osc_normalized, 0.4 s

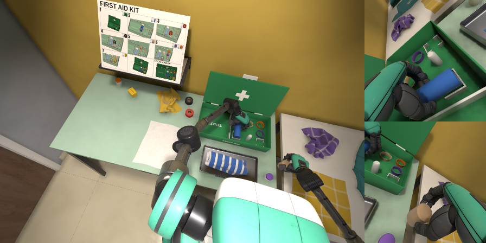R 473 -207 143, 12 1 -99, 99 3 12, 33, tips 16 21 124, 24 70 125, 7 69 125, -10 43 56, -22 42 51. L 627 64 40, 1 0 -100, -24 97 -1, 34, tips 15 -20 124, 23 -70 125, 6 -70 125, -10 -43 56, -22 -42 51. Base. Camera -14 181 1019, 45 18 -87, 46 -89 5

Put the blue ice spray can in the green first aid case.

[0.000, 0.000, 0.000, 0.000, 0.000, 0.000, 0.62, 0.000, 0.000, 0.000, 0.000, 0.000, 0.000, 0.000, 0.000, 0.000, 0.000, 0.000, 0.000, 0.000, 0.000, 0.000, -0.003, 0.004, -0.050, 0.000, 0.000, 0.000, 0.60, 0.000, 0.000, 0.000, 0.000, 0.000, 0.000, 0.000, 0.000, 0.000, 0.000, 0.000, 0.000, 0.000, 0.000, 0.000, 0.000, 0.000, 0.000]
